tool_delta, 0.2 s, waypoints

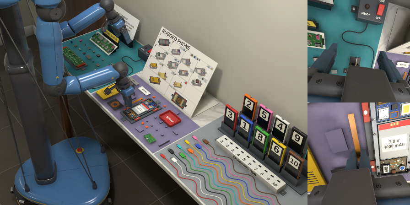R -128 1419 1675, 12 99 9, 60 0 -80, 10. L -167 1268 2048, 32 94 12, 60 -11 -79, 94. Base. Camera 2235, 0 65 76, 100 0 0

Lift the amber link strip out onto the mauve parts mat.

R500500500500500500515 L500500500 B500500500
